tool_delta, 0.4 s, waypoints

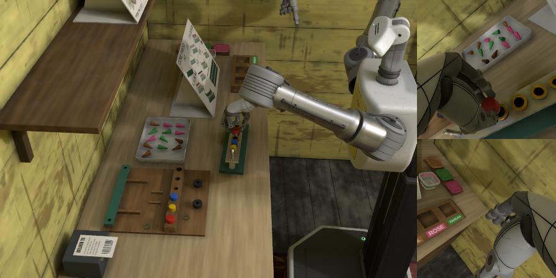R 343 857 1953, 0 100 0, -31 0 95, 104, tips 9 -10 133, 25 112 135, 7 113 135, -11 113 131. L 97 1072 1446, 0 100 0, 100 0 -7, 20, tips 15 -31 134, 25 -67 136, 6 -68 135, -11 -47 60. Base. Camera 1189, 0 61 79, 100 0 0

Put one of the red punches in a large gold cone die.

R500500500 L500499512500502500485t501487496i499508498m501507497r500500500 B500500500
